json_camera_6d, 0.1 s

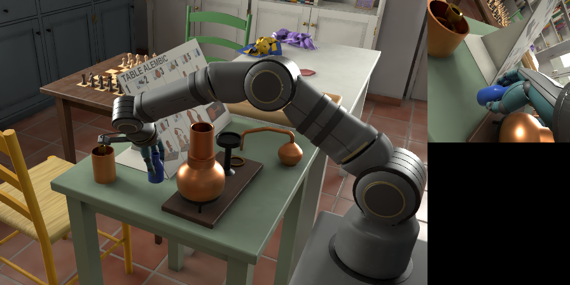R -143 60 1061, 12 89 44, 21 -46 86, 32, tips 13 17 104, 21 62 105, 5 61 105. Base. Camera 645, 4 -88 -48
{"arm": {"position": [-0.143, 0.060, 1.061], "rotation": [-0.971, 0.013, 0.240, 0.207, -0.460, 0.863], "gripper": 0.032, "thumb": [0.013, 0.017, 0.104], "index": [0.021, 0.062, 0.105], "middle": [0.005, 0.061, 0.105]}, "base": [0.000, 0.000, 0.000]}

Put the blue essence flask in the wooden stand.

{"arm": {"position": [-0.114, 0.022, 1.083], "rotation": [-0.930, -0.058, 0.364, 0.357, -0.386, 0.851], "gripper": 0.017, "thumb": [0.014, 0.029, 0.102], "index": [0.020, 0.054, 0.104], "middle": [0.005, 0.054, 0.103]}, "base": [0.000, 0.000, 0.000]}
